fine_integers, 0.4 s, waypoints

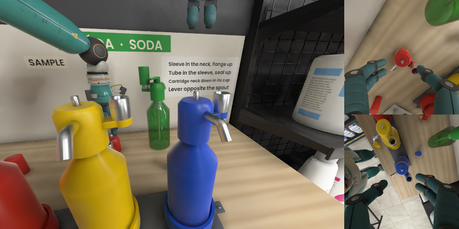R 367 -35 365, -1 1 -100, 98 -18 -1, 59, tips 0 -39 145, 12 38 147, -12 37 147. L 583 216 102, -1 1 -100, -67 -74 0, 64, tips 0 41 145, 12 -40 146, -12 -40 146. Base. Camera 201 -1 301, 93 -1 -37, -1 -100 0
36674,-3542,36550,-24067,-20012,-20,5928,0,-3881,14531,1152,3774,14677,-1152,3740,14660,58330,21598,10167,-29223,11346,126,6367,0,4096,14529,1152,-3973,14623,-1151,-3988,14646,0,0,0

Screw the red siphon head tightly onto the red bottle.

36673,-3542,36535,-24064,-20013,-17,5970,0,-3878,14538,1152,3725,14659,-1152,3776,14663,58414,21179,5364,-29494,10863,80,6427,0,4120,14529,1152,-4010,14626,-1151,-4024,14648,11,-14,-1
